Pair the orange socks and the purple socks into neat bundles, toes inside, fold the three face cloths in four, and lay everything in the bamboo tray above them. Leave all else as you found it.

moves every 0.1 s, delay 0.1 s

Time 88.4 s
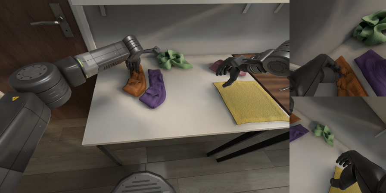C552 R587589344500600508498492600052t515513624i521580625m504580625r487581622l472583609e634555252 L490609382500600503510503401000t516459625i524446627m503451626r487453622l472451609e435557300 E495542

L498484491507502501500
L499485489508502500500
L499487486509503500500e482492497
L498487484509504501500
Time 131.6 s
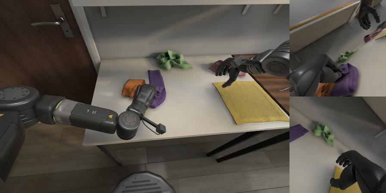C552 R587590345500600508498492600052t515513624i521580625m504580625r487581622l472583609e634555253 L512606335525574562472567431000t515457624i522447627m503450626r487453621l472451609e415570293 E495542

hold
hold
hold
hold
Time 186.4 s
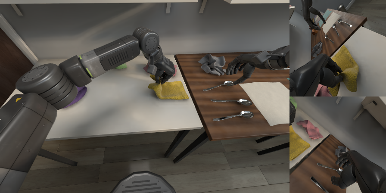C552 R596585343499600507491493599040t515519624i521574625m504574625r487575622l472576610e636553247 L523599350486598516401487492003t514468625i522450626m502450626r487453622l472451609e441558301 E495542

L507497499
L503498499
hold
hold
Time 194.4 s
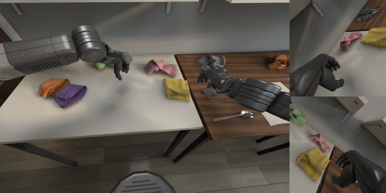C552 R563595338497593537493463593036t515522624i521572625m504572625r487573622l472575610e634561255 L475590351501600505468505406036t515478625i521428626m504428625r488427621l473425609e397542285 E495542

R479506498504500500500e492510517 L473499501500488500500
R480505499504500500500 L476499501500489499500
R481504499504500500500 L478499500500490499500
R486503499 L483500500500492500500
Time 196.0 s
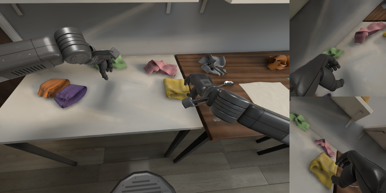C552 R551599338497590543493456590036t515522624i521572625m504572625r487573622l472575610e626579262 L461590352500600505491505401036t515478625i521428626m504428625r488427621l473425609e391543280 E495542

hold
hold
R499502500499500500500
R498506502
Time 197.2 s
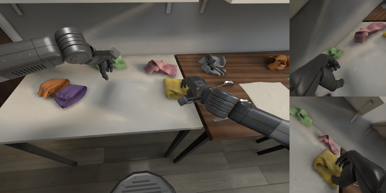C552 R550608342497593536492464593036t515522624i521572625m504572625r487573622l472575610e623583265 L461590352500600505491505401036t515478625i521428626m504428625r488427621l473425609e392543280 E495542

R499504501
R499501500
hold
hold
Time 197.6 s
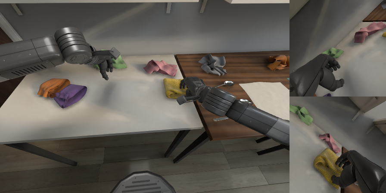C552 R550609342497594534492466594036t515522624i521572625m504572625r487573622l472575610e623583265 L461590352500600505491505401036t515478625i521428626m504428625r488427621l473425609e392543280 E495542

hold
hold
hold
hold
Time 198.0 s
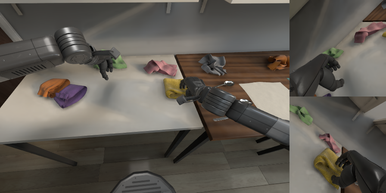C552 R550609342497594534492466594036t515522624i521572625m504572625r487573622l472575610e623583265 L461590352500600505491505401036t515478625i521428626m504428625r488427621l473425609e392543280 E495542

R500498500
hold
hold
R500499499
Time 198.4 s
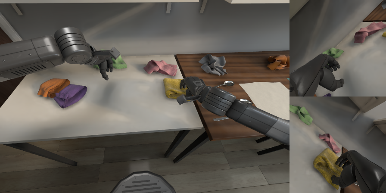C552 R550609342497594534492466594036t515522624i521572625m504572625r487573622l472575610e623583265 L461590352500600505491505401036t515478625i521428626m504428625r488427621l473425609e392543280 E495542

hold
Rt500505500i500495500m500495500r500495500l500496500
hold
Ri500495500m500495500r500494500l500496500
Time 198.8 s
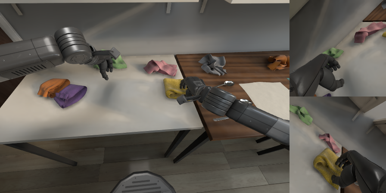C552 R550609342497594534492466594029t515525624i521569625m504568625r487569622l472572610e623583265 L461590352500600505491505401036t515478625i521428626m504428625r488427621l473425609e392543280 E495542

Rt500504500i500495500m500495500r500494500l500495500
Ri500495500m500495500r500494500l500495500
Rt500504500i500495500m500495500r500494500l500495500
Rt500504500i500495500m500495500r500494500l500494500
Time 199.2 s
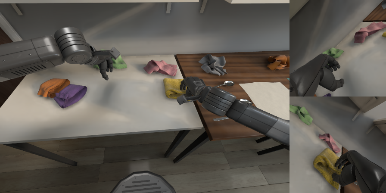C552 R550609342497594534492466594019t515529624i521563625m504563625r487562622l472567610e623583265 L461590352500600505491505401036t515478625i521428626m504428625r488427621l473425609e392543280 E495542

Rt500504500i500495500m500495500r500494500l500494500
Rt500504500i500495500m500495500r500494500l500494500
Rt500504500i500494500m500495500r500494500l501494500
Rt500504500i500494500m500495500r500494500l501494500
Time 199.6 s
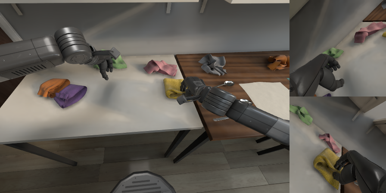C552 R550609342497594534492466594009t515534624i521557626m504557625r487554622l472559610e623583265 L461590352500600505491505401036t515478625i521428626m504428625r488427621l473425609e392543280 E495542

Rt500504500i500494500m500495500r500494500l500494500
Rt500505500i500493499m500495500r500494499l500494499
Rt500506499i500492498m500494499l500494499
Rt500503499m500493499
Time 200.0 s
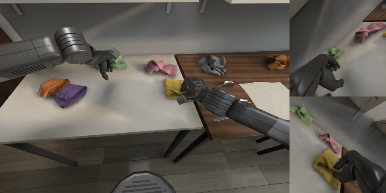C552 R550609342497594534492466594005t515534625i522553626m504553627r487548622l472551609e623583265 L461590352500600505491505401036t515478625i521428626m504428625r488427621l473425609e392543280 E495542

Rt500511497i499493498m500496498
Rt502523492i498488495m500494496
Rt503533486i498482492m501492494
Rt504535485i498481492m501490495
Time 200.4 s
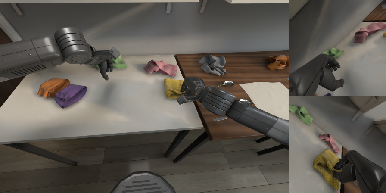C552 R550609342497594534492466594003t515535625i520552626m503553626r487547621l472549609e623583265 L461590352500600505491505401036t515478625i521428626m504428625r488427621l473425609e392543280 E495542

R500498498
hold
Ri498481491m501489494
hold
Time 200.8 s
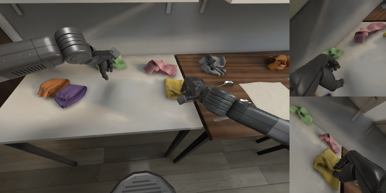C552 R550609342497594534492466594002t516535625i522552626m503553627r487547621l472549609e623583265 L461590352500600505491505401036t515478625i521428626m504428625r488427621l473425609e392543280 E495542

hold
hold
hold
R499498498500500499500
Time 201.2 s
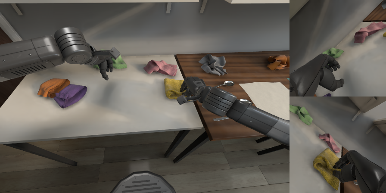C552 R550609342497594534492466594002t517537625i523553626m503553627r487547621l472549609e623583265 L461590352500600505491505401036t515478625i521428626m504428625r488427621l473425609e392543280 E495542

hold
hold
R500499499
hold
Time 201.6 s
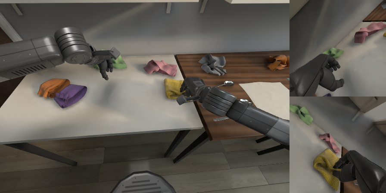C552 R550609342498594534492466594002t517537625i523553626m503553627r487547621l472549609e623583265 L461590352500600505491505401036t515478625i521428626m504428625r488427621l473425609e392543280 E495542

hold
hold
hold
R500497497500501500500
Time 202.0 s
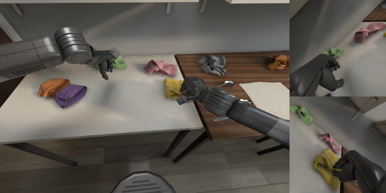C552 R550609342498594534492466594002t517537625i523553626m503553627r487547621l472549609e623583265 L461590352500600505491505401036t515478625i521428626m504428625r488427621l473425609e392543280 E495542

R499496494499502500500
R499495492498503500500
R498496491498504500500
R499498491498504500500
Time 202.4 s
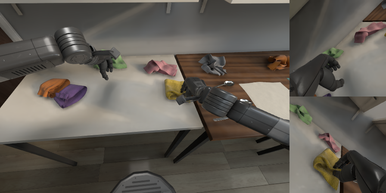C552 R550608339499595532496468595002t516537625i523553626m503553627r487547621l472549609e622583266 L461590352500600505491505401036t515478625i521428626m504428625r488427621l473425609e392543280 E495542

R498499491497504500500
R498501491497503500500
R498502491498503500500i496480491
R499503492498503500500
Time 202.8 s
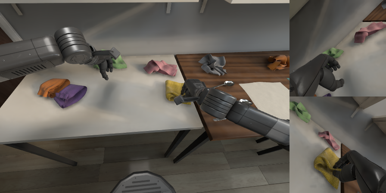C552 R550608336500596529500471596002t516537625i523553626m503553627r487547621l472549609e621584267 L461590352500600505491505401036t515478625i521428626m504428625r488427621l473425609e392543280 E495542

R499503493
R499502496499501500500
Ri497479491
hold
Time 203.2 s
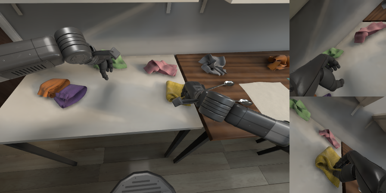C552 R549610334501596528502472596002t516537625i522553626m503553626r487547621l472549609e621585267 L461590352500600505491505401036t515478625i521428626m504428625r488427621l473425609e392543280 E495542

hold
R499495499
R498491499
R497487499499500500500
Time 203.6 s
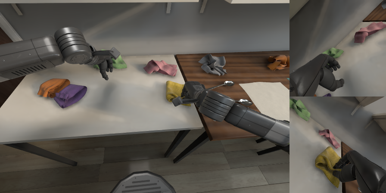C552 R549608334501596528503472596002t516536625i522553626m503553626r487547621l472549609e621585268 L461590352500600505491505401036t515478625i521428626m504428625r488427621l473425609e392543280 E495542

R497486499
R497486499499500500500
R497486498499500500500e495501507
R496486498498500500500
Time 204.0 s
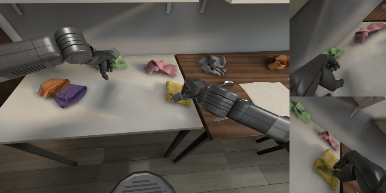C552 R548603334500597526503474597002t516536625i522553626m503553626r487547621l472549609e619584271 L461590352500600505491505401036t515478625i521428626m504428625r488427621l473425609e392543280 E495542

R495487498
R495488496498501500500
R496490493498504500500
R495491491498506500500
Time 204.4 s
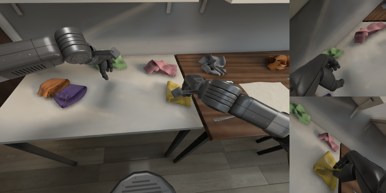C552 R546599333501597523505477597002t516536625i522553626m503553626r487547621l472549609e616584275 L461590352500600505491505401036t515478625i521428626m504428625r488427621l473425609e392543280 E495542

R494493489498507500500e488498515
R495494489499508500500e490495515
R497495490499507500500e491495512
R498497494499505500500e494498508
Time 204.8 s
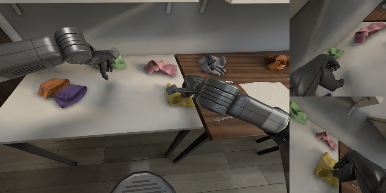C552 R545597329503598521514478597002t516536625i522552626m503553626r487547621l472549609e613583280 L461590351500600505491505401036t515478625i521428626m504428625r488427621l473425609e392543280 E495542

L500498499
hold
R500499499
hold
